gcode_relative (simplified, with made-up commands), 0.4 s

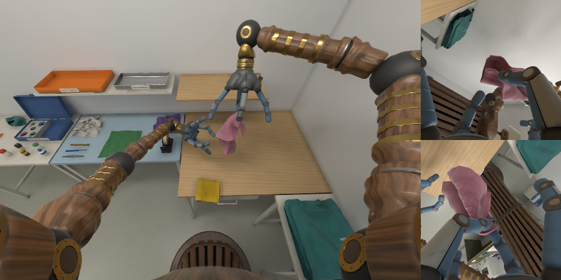R 567 -119 1289, -50 3 -87, -86 5 50, 0, tips 0 -10 174, 115 0 177, -6 9 173, -115 0 177. L 645 3 1051, -47 -87 10, 88 -48 0, 45, tips 0 32 179, 146 0 157, 0 -32 179, -146 0 157. Base. Head 0 52. Camera 114 0 1729, 61 0 -79, 0 -100 0

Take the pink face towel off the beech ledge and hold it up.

T1 G91 G1 X0.0 Y0.0 Z0.0 A0.0 B0.0 C0.0 S0.0
T2 G91 G1 X-3.5 Y-10.9 Z0.9 A0.0 B0.0 C0.0 S43.0
T2 M100 (thumb) 0.0 -1.0 0.0
